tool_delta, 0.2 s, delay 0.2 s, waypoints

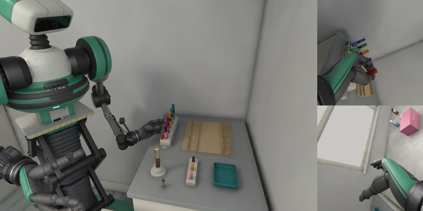R -185 308 327, 97 -17 15, 20 31 -93, 96, tips 15 -12 123, 21 106 124, 4 106 125, -13 107 122, -28 104 102. L 10 502 870, 94 -25 -22, -24 -7 -97, 11, tips 15 -34 124, 24 -59 126, 6 -60 125, -10 -43 56, -22 -41 51. Base. Camera 610, -2 42 91, 100 4 0

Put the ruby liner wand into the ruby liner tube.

R500500500 L495500499500500500489t503487496i498508497m500505498r500500500l500500500 B500500499
